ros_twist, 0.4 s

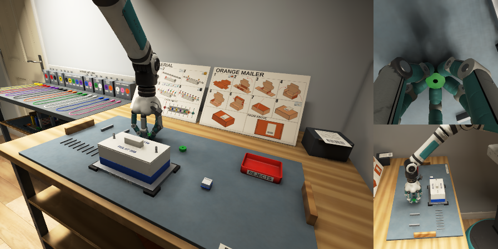R 726 23 38, 0 0 -100, 14 99 0, 19, tips 0 -17 146, 17 -6 147, 10 14 146, -11 14 146, -17 -6 147. Base. Camera 166 -254 338, 90 21 -38, 25 -97 5

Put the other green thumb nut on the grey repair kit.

twist: {linear: {x: 0.002, y: 0.000, z: -0.025}, angular: {x: 0.00, y: 0.00, z: 0.00}}
gripper: {position: 0.004}
thumb: {thumb_x: 0.000, thumb_y: 0.000, thumb_z: 0.000}
index: {index_x: 0.002, index_y: 0.003, index_z: 0.000}
middle: {middle_x: 0.000, middle_y: 0.000, middle_z: 0.000}
ring: {ring_x: 0.000, ring_y: 0.000, ring_z: 0.000}
little: {little_x: 0.002, little_y: -0.001, little_z: 0.000}
cmd_vel: {linear: {x: 0.000, y: 0.000}, angular: {z: 0.000}}
